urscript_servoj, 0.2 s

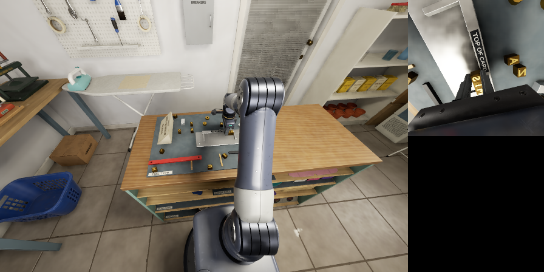R joints 6 46 74 0 60 -95, 577 -54 42, 0 0 -100, 100 -2 0, 23. Torso joints 512. Base. Head -6 49. Camera 19 145 655, 66 -7 -75, -11 -99 0
servoj([0.1069, 0.8092, 1.2848, 0.0042, 1.0457, -1.6596])
rq_move(201)
set_torso([0.512])
set_base([0.000, 0.000, 0.0000])
set_head([-0.1108, 0.8486])

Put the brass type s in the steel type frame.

servoj([0.1065, 0.8105, 1.2848, 0.0044, 1.0456, -1.6596])
rq_move(167)
set_base([0.000, 0.000, 0.0002])
